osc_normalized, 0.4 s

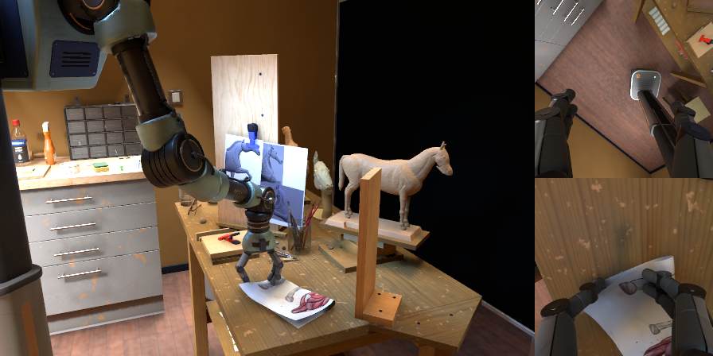R 354 -383 797, 0 -1 -100, 67 -74 0, 51, tips 0 -35 146, 12 33 146, -12 34 147. L 313 327 1377, 0 0 -100, 0 -100 0, 126, tips 0 75 145, 12 -74 147, -12 -74 147. Camera -561 -846 1353, 87 42 -25, 43 -90 -1

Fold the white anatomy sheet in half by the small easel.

[0.013, -0.012, 0.006, 0.092, 0.076, -0.006, 0.53, 0.000, 0.117, -0.028, 0.000, -0.063, -0.012, 0.000, -0.064, -0.010, 0.000, 0.000, 0.000, 0.000, 0.000, 0.000, -1.00, 0.000, 0.000, 0.000, 0.000, 0.000, 0.000, 0.000, 0.000, 0.000]
